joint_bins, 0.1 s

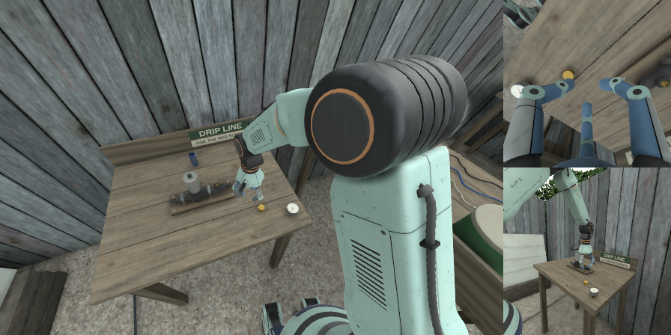R joints -21 24 107 -3 41 -7, 430 169 111, 0 1 -100, 86 50 0, 43, tips 0 -30 146, 26 15 146, -25 14 147. Torso joints 273. Base. Camera 50 202 700, 65 -7 -76, -10 -99 0

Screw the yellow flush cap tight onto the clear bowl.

134 130 135 128 119 96 79 128 128 128 128 128 128 128 128 128 128 128 128 128
